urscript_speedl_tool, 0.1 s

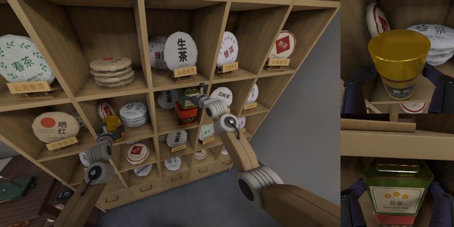R 118 317 590, -28 20 94, 96 0 29, 96, tips 0 -57 146, 0 56 147. L -328 466 457, -26 34 90, 96 1 28, 75, tips 0 51 146, 0 -41 146. Base. Head 0 38. Camera 1635, 0 62 79, 100 0 0

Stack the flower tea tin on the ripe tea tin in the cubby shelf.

speedl(in_tool([-0.016, 0.002, 0.048, 0.00, 0.00, 0.00]), a=5) # right
rq_move(91) # right
set_thumb([0.000, 0.000, 0.000]) # right
set_index([0.000, 0.000, 0.000]) # right
speedl(in_tool([-0.015, 0.002, 0.008, 0.00, 0.00, 0.00]), a=5) # left
rq_move(132) # left
set_thumb([0.000, 0.000, 0.000]) # left
set_index([0.000, 0.000, 0.000]) # left
set_base([0.000, 0.000, 0.00])
set_head([0.00, 0.00])
